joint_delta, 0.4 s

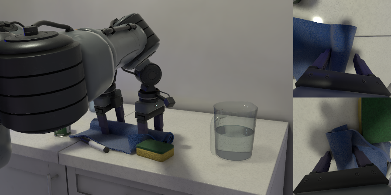R joints 97 -6 -128 35 -69 32 56, 668 -81 18, 7 -1 -100, -98 17 -7, 72. L joints 94 -3 -116 33 -69 19 31, 699 84 23, 19 -4 -98, 97 -16 19, 75. Torso joints 352. Base. Camera -253 -539 398, 86 44 -24, 45 -89 -2

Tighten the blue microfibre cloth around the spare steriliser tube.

R500506507509502488503491 L496515511528513475508488
